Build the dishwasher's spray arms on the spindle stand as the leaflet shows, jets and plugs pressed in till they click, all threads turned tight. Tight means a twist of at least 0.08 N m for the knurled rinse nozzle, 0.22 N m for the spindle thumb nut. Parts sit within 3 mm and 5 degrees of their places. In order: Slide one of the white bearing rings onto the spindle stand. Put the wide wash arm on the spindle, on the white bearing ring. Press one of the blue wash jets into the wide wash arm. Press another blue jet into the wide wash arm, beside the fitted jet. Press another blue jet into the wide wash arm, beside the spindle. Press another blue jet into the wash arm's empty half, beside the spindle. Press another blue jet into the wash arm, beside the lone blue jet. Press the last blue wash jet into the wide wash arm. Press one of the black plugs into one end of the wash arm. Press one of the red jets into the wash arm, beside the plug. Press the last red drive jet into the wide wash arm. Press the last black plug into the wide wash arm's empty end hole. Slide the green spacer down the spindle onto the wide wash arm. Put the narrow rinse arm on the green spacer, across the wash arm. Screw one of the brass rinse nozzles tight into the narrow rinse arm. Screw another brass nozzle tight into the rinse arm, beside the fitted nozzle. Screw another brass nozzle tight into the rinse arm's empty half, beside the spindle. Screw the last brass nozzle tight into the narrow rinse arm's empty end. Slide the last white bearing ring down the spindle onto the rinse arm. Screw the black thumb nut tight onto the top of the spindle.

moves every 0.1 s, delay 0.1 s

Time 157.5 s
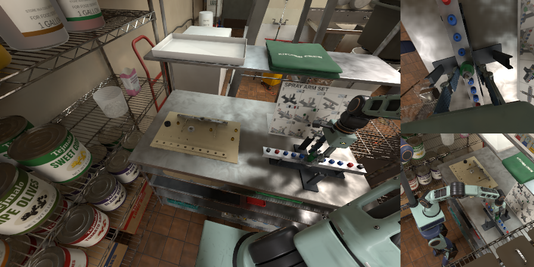C548 R633641346500600500524500597047e601526278

hold
R498485501500500500507
R494471503500500501500
R480472512500500503500
R466483522501500505500e495497505
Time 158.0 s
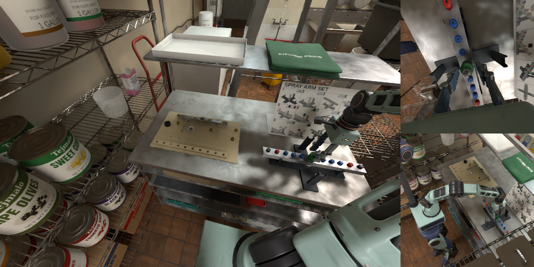C548 R631635347499600500524500597054e599523277

R457495528501500506500
R454504528501500507500
R454507529502500507500
R454507530502500507500
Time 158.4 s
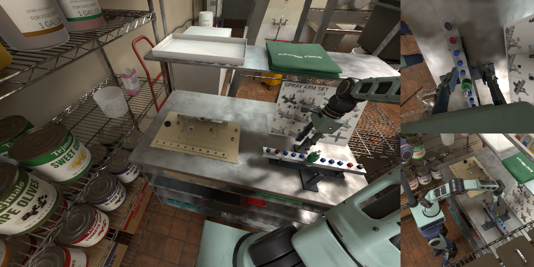C548 R614631358491600502524501597054e597523281

R453507529502500507500
R453507529502500508500
R454507529502500508500
R454507529502500507500
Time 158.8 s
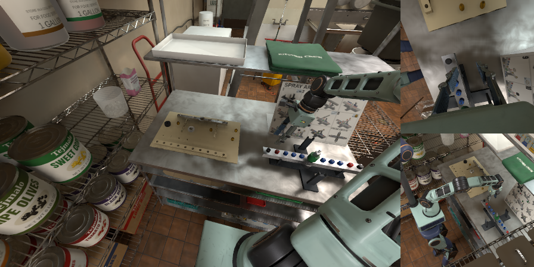C548 R593635371480598504524501597054e596527290

R453507529502500507500
R453506529503500507500
R454507529503500507500
R453507530502501507500
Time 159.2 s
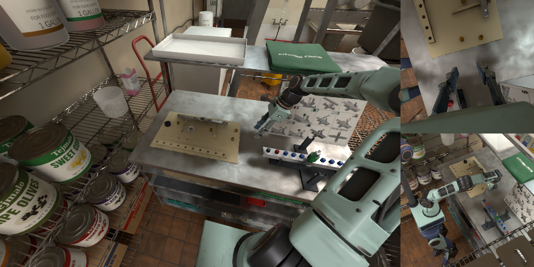C548 R573638384470595507524501597054e594533300

R454507530502501507500e495520523
R453507529502500507500
R454507528503500507500
R453506529503500507500
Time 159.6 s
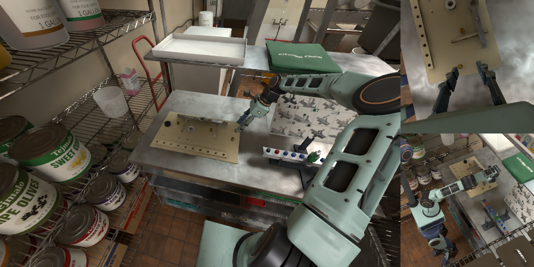C548 R552641397461591509524501597054e590541311

R453506530502501507500
R453507530502501507500
R454507529503500507500
R454506529503500507500
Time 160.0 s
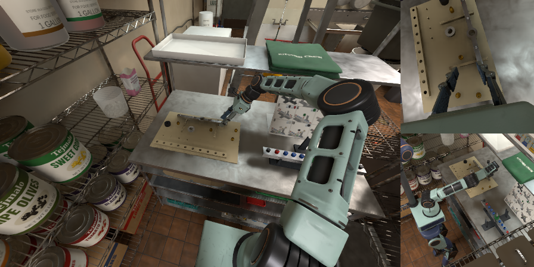C548 R531644410451587511524501597054e583551322

R455506529503501507500
R457506527502501507500
R468505520502500505500
R479503513502500503500
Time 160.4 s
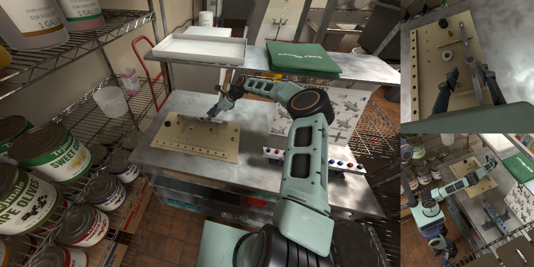C548 R512647422443581513524501597054e573563332

R491501507
R498500502501501501500
hold
hold
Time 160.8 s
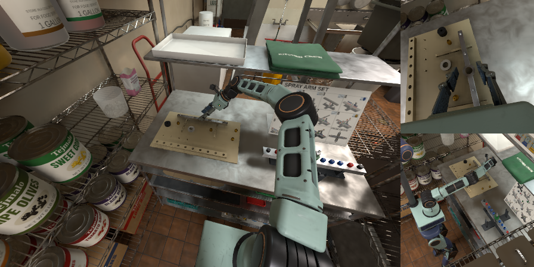C548 R506648426440579515524500597054e569567335

hold
R501510501
R501520501500499500500
R500522501
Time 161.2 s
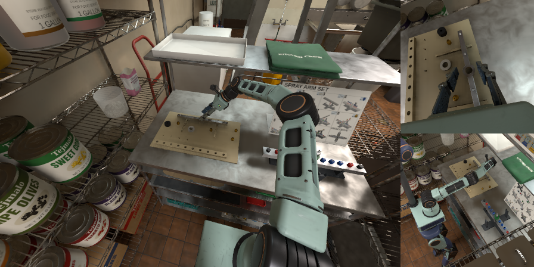C548 R506649426440579515525500597054e570568335

R500516500
R501508500
hold
R500500500
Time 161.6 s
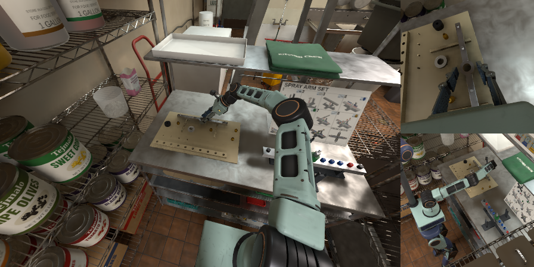C548 R506656426440579514524500597054e569572336

hold
R500500500500500500460
R500500500500500500460
R500500500500500500460
R500500500500500500460
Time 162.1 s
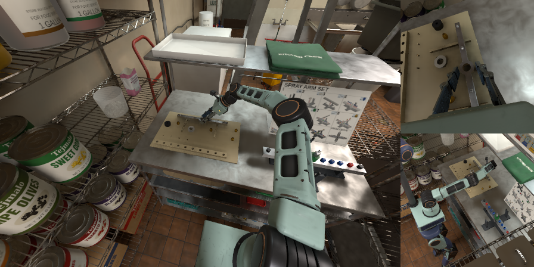C548 R506656426440579514524500597043e569572336

R500500500500500500490
R500500500500500500490
R500500500500500500490
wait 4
R501485499
